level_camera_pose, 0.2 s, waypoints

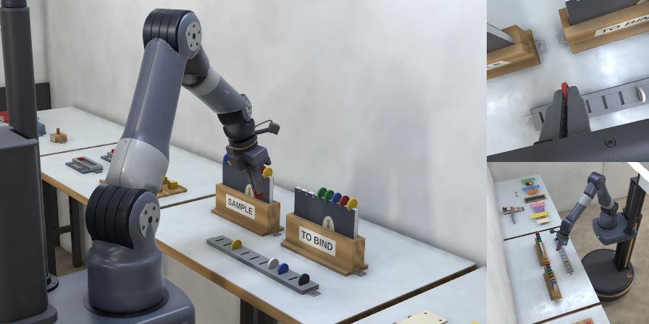R 42 577 1725, 27 94 21, 62 0 -78, 4. Base. Camera 1569, 0 28 96, 100 -1 0
R510644681527594521562500422004 B500500500

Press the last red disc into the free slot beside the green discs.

R522639678527594521562500421000
